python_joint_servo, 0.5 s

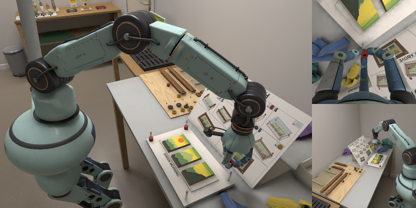R joints 46 51 63 7 61 -69, 434 -463 905, 0 1 -100, 94 34 0, 12, tips 0 -13 146, 13 8 146, -12 7 146. Torso joints 275. Base. Camera 23 -776 1478, 34 73 -59, 91 -42 -1
arm.servo_j([0.800, 0.895, 1.094, 0.115, 1.065, -1.197])
arm.gripper.move(0.012)
arm.move_thumb(0.000, -0.013, 0.146)
arm.move_index(0.013, 0.008, 0.146)
arm.move_middle(-0.012, 0.007, 0.146)
torso.move(0.275)
base.move(0.000, 0.000, 0.000)

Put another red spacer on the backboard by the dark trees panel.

arm.servo_j([0.809, 0.925, 1.043, 0.113, 1.080, -1.203])
arm.gripper.move(0.000)
arm.move_thumb(0.000, -0.007, 0.143)
arm.move_index(0.005, 0.003, 0.142)
arm.move_middle(-0.006, 0.004, 0.143)
